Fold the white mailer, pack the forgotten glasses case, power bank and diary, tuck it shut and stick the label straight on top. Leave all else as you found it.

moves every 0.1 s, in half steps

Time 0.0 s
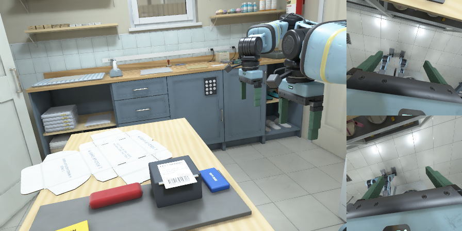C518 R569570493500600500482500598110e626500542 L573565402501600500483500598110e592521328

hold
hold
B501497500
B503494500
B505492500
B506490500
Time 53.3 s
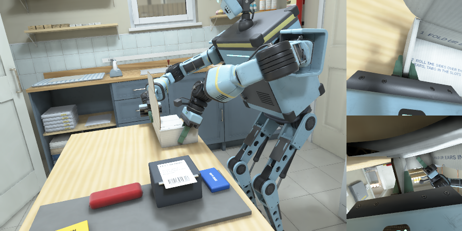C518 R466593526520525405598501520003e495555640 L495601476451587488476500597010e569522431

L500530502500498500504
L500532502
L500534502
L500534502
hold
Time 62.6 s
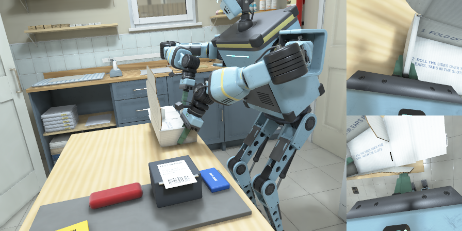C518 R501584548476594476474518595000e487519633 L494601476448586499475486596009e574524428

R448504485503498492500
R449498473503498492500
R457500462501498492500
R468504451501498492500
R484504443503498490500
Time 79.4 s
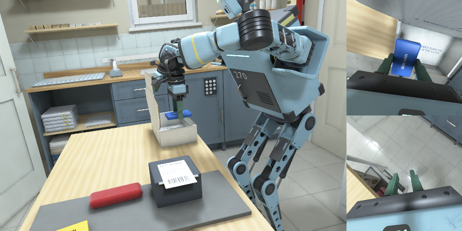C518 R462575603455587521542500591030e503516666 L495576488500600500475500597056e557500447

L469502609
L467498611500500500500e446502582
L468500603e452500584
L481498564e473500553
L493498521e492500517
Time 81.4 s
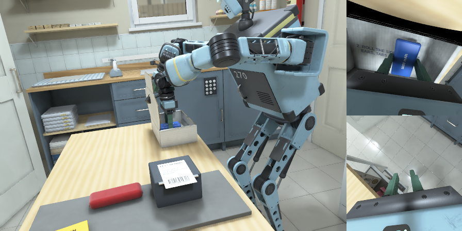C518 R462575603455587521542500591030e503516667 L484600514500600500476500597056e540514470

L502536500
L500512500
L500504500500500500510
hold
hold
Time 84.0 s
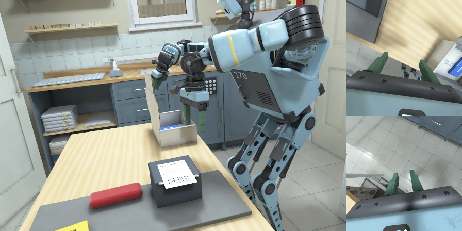C518 R461575622459587528558500582030e513520678 L510576444494600495454501589084e583501427

L515502379495476507500e548526472
L515500379493476507500e546534474
L517498379493478505500e539524481
L517500377495478505500e530512488
L517498379495476507500
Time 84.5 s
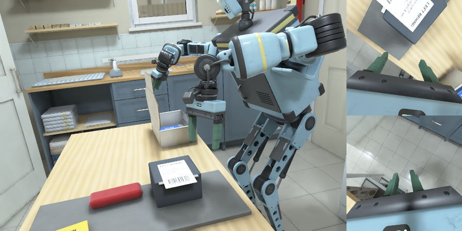C518 R461575622459587528558500582030e513520677 L514576411490599489435502576084e594507421

L518500379495476507500
L518500379495478507500
L519500377493478505500
L519498377493476505500e492508503
L518498379495476507500e477510503
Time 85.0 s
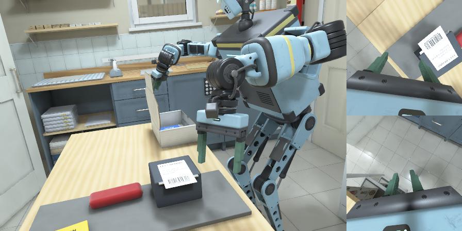C518 R461575622459587529558500582030e513520677 L520576378488598482420501560084e596512419

L517496387495478507500e467516504
L519498394495480505500e458520508
L512500427495486503500
L502500470
hold
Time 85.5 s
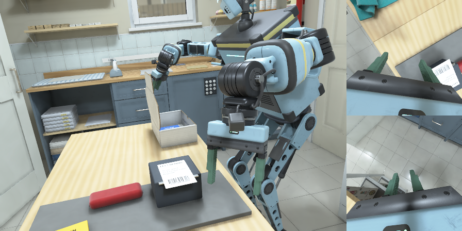C518 R461575622459587529558500582030e513520677 L523575359487597478413500550084e588516422

hold
hold
hold
hold
B500502498
B500506495
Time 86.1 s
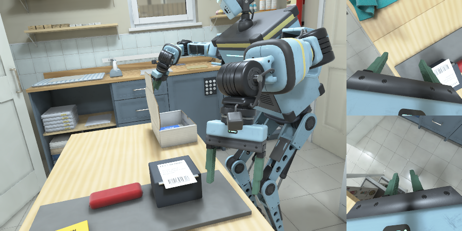C518 R461575622459587529558500582030e513520677 L522575359487597477414500550084e588516421

B500509491
B499513488
B499516485
B499519483
B499521480
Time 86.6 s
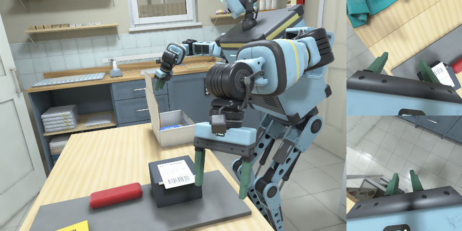C518 R468575622461587531562500578030e522520675 L515575356486597478416500555084e584516416

B499524477
B499527475
B499530472
B499532470
B499534468
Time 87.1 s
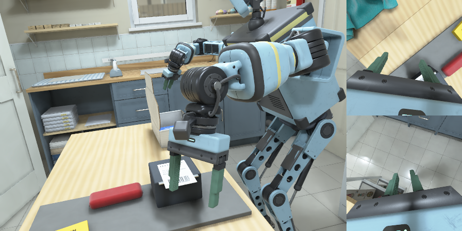C518 R481575622464587535570500572030e539520669 L500575352484597480423500563084e575516405

B499535468
B498537466
B498538464
B499538463
B499538464
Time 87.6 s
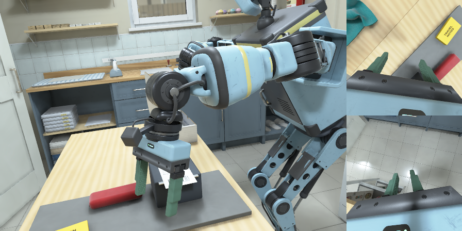C518 R498575619469587539579500562030e562520659 L481575350481597482432500573084e563516392

B499539464
B499540463
B499539463
B499538464
B499537466
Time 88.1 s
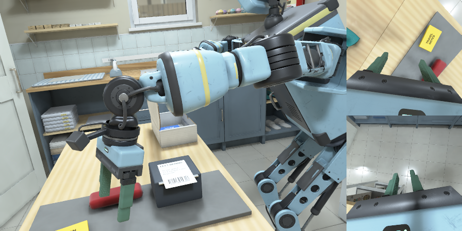C518 R514575615475587543586500550030e583520645 L461575350479597485442500582084e547516381

L500500502 B499536467
B499534468
B498532469
L500500500 B498530472
B499528474
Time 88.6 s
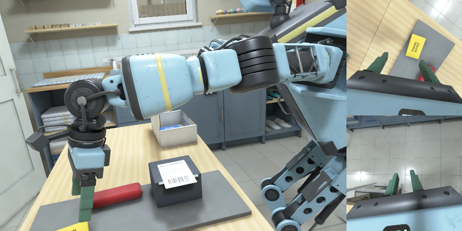C518 R528575609480587546592500540030e600520631 L444575352477597487452500588084e533516372

B499525477
B499522479
B499520481
B499517484
B499513488
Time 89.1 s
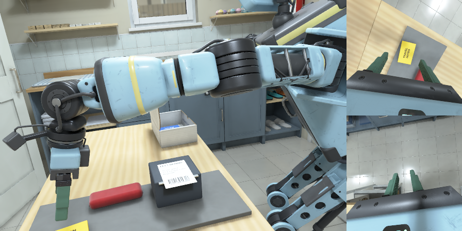C518 R536575604483587547594500533030e610520620 L434576354477597489458500591084e524516368

B500510491
B500507494
hold
hold
hold
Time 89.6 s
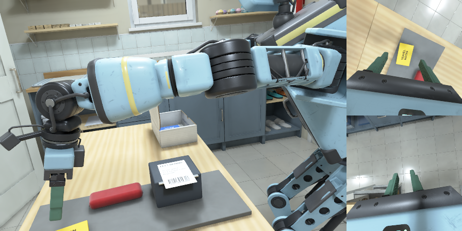C518 R537575603484587547595500532030e612520618 L432575355476597489460500592084e521516367

hold
hold
L499530506
L498560512
L496572512
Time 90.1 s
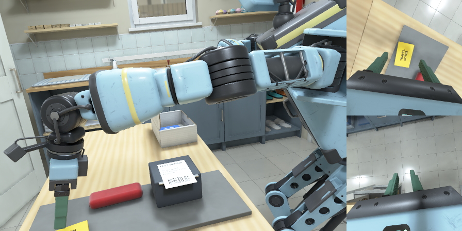C518 R537575604484587547595500532030e612520618 L432584357477597489460500592084e521518367

L497568506
L499566504
L500562502
L498546500
L500530500
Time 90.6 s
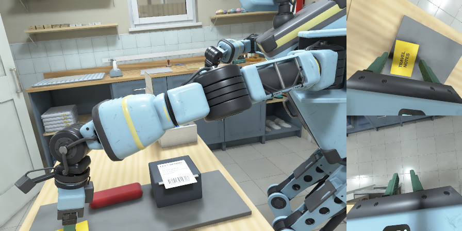C518 R537575603484587547595500532030e612520618 L431599357476597489460500592084e519527370

L500514500
L500504500500498500500
hold
L500502500500500500467
hold
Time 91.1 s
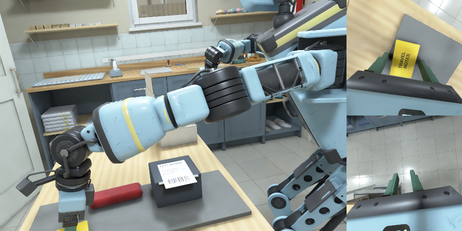C518 R537575603484587547595500532030e612520618 L431600357476597489459501591073e519528370

hold
hold
hold
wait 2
L500500500502500500490
hold
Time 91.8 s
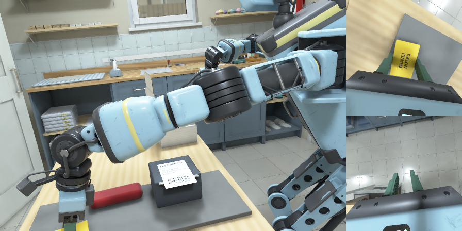C518 R537575603484587547595500532030e612520618 L431600357476597489459500591057e519528370

hold
hold
hold
L500460500e503472494
L500420500e510450487
L500398500
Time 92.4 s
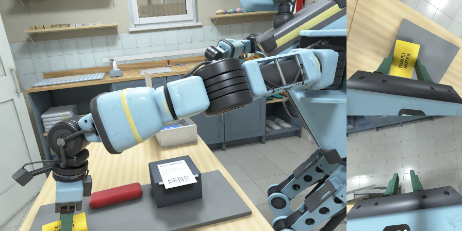C518 R537575603484587547595500532030e612520618 L431592357476597490459499591057e520523368

L506406503
L521428525500502500500
L542458548
L559480569500504500500e543466451
L570492580500506500500
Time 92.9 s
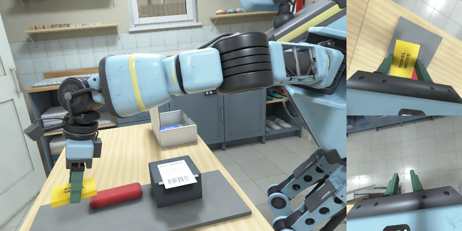C518 R537575603484587547595500532030e612520618 L439576366476596490461500592057e528512359

L575500589500506498500
L578502593500504498500e528506470
L578500595500504500500e521504479
L580502596500506500500
L581500598502506498500
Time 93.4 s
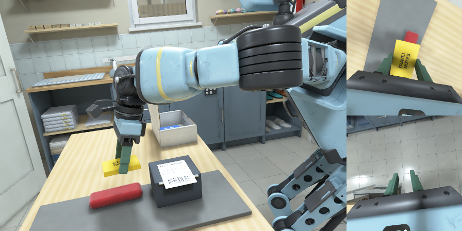C518 R537575603484587547595500532030e612520618 L460575391475596490465500594057e535511352

L580500596502506498500
L580502596500506498500e490484513
L580504598500506498500
L580502596500506498500
L580502596500506498500
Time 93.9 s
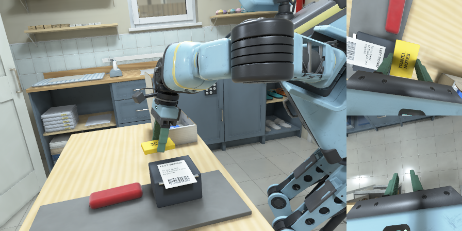C518 R537575603484587547595500532030e612520618 L482575417475596492470500595057e532508355

L576502595e463476547
L572500597500504498500e457474561
L561500599500506498500e454476574
L545502599e452480584
L525500600502502500500e455482595
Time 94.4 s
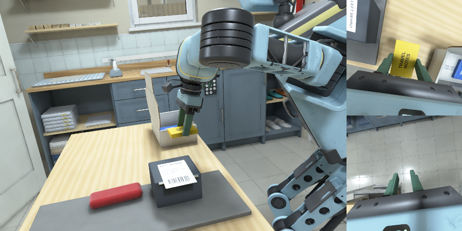C518 R537575603484587547595500532030e612520618 L499576443475597493474500597057e520502374

L508500602502502500500e460484600
L492500606
L475500606500502500500
L467500609
L461500608
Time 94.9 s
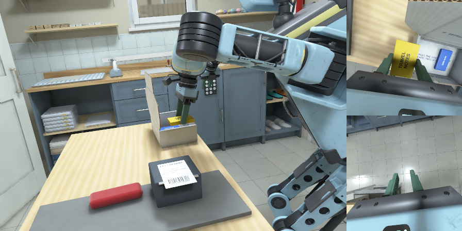C518 R537575603484587547595500532030e612520618 L496576472475597493475501597057e511501402

L459498607e492508606
L459498605
L474500573
L488500531
hold
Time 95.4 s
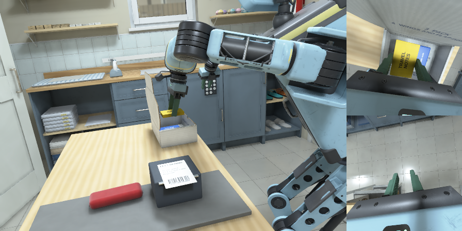C518 R537575604484587547595500532030e612520618 L488576494475597493475500597057e511504423

hold
hold
hold
hold
hold
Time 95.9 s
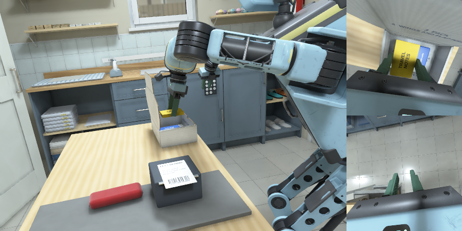C518 R537575603484587547595500532030e612520618 L488576493474596494475500597057e511504423

L498532500
L496564501
L496578501e492538511
L496572501e495538509
L500572500e495540507
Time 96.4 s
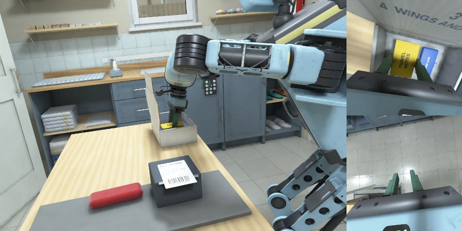C518 R537575604484587547595500532030e612520618 L487592494475596493475500597057e509512425

L500568500e497538510
L500550502e499526508
L500532502e499518504
L502516500e500508502
L500504500500500500510
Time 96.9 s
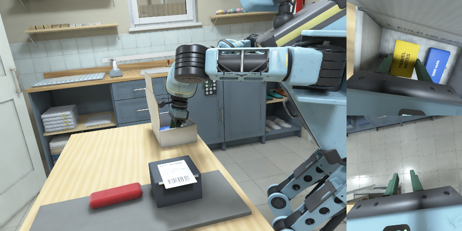C518 R537575603484587547595500532030e612520618 L487602494474596493476500597057e509519427

hold
hold
hold
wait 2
L500478498
L500450498
